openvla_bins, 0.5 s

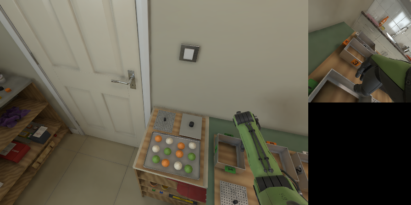R 462 243 749, -10 75 66, 94 30 -19, 18, tips 15 30 124, 24 63 126, 6 63 125, -10 40 66. Base. Camera 821, 0 -67 -74

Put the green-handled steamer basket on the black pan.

127 149 151 133 123 133 48 128 128 128 128 128 128 128 128 128 128 128 128 128 128 128
